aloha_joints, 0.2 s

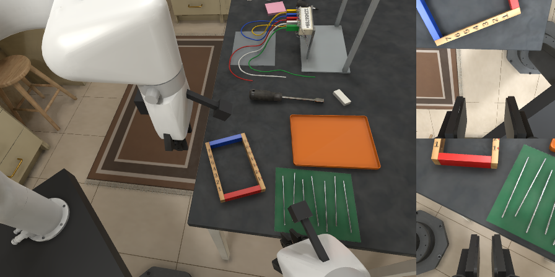R joints 83 -29 -73 145 8 25 -67, 493 -180 923, 23 56 -80, 92 -38 -1, 11. L joints 35 -3 -6 112 0 72 -18, 463 106 1018, -1 0 -100, -74 -68 0, 36. Camera 357 -184 1442, 27 48 -84, 76 -64 -12
[0.613, -0.052, -0.103, 1.950, -0.003, 1.250, -0.319, 0.40, 1.456, -0.514, -1.274, 2.527, 0.148, 0.431, -1.164, 0.12]

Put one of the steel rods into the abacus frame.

[0.589, -0.009, -0.106, 1.949, 0.001, 1.198, 0.150, 0.40, 1.728, -0.659, -1.502, 2.723, 0.302, -0.208, -1.162, 0.12]
